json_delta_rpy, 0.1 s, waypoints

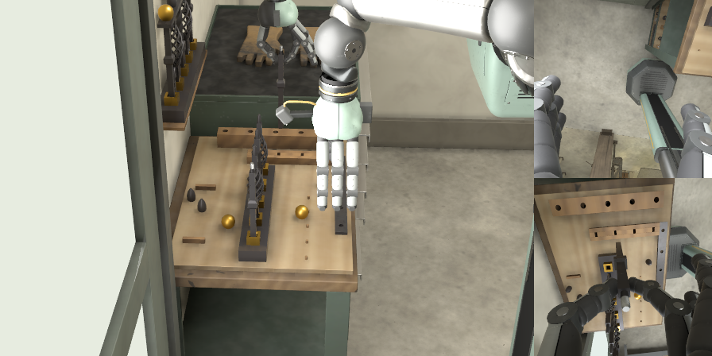R 509 -363 1168, -6 0 -100, -100 3 6, 5, tips 0 -12 144, 23 79 145, 0 11 146, -23 78 145. L 409 338 1268, 0 0 -100, 0 -100 0, 126, tips 0 76 145, 23 -74 147, 0 -74 147, -23 -74 147. Base. Camera 479 1578 2025, 3 -85 -52, -100 -3 -1

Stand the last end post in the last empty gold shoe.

{"right": {"position": {"x": 9.1, "y": 21.4, "z": 6.4}, "rotation": {"roll": 0.6, "pitch": 0.4, "yaw": -0.4}, "grip": 0.00, "thumb": {"thumb_x": 0.0, "thumb_y": 23.6, "thumb_z": -12.8}, "index": {"index_x": 0.0, "index_y": -1.1, "index_z": 0.5}, "middle": {"middle_x": 0.0, "middle_y": -36.1, "middle_z": -23.0}, "ring": {"ring_x": 0.0, "ring_y": -0.2, "ring_z": -0.3}}, "left": {"position": {"x": 0.3, "y": -0.6, "z": 0.4}, "rotation": {"roll": 0.0, "pitch": -0.1, "yaw": 0.0}}, "base": {"forward": -0.1, "left": -0.2, "turn_left": -0.1}}
